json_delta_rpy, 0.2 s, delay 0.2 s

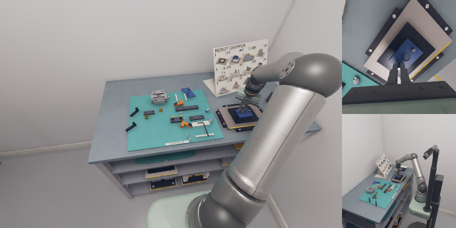R 496 -334 69, 0 1 -100, -71 -71 0, 7. Base. Head -9 49. Camera 10 138 660, 65 -10 -75, -15 -99 0

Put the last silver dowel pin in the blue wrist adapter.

{"arm": {"position": {"x": -1.0, "y": 0.1, "z": -4.1}, "grip": 0.00}}
